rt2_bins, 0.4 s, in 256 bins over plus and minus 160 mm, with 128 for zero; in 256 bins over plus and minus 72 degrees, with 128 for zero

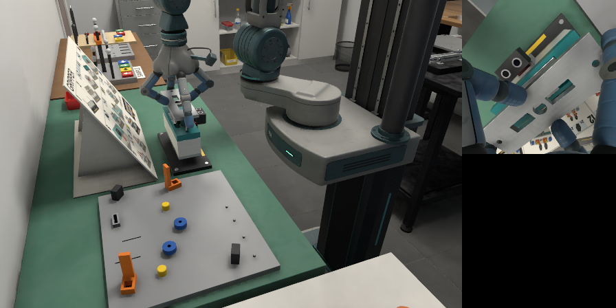R 399 -96 983, 1 0 -100, 100 -2 1, 45, tips 0 -31 128, 105 0 152, 0 34 130, -105 0 151. Base. Camera 576 738 1359, -30 -79 -53, -93 36 -1

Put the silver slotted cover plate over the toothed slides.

0 128 129 121 128 128 128 206 128 128 128 128 128 128 128 128 128 128 128 128 128 128 128
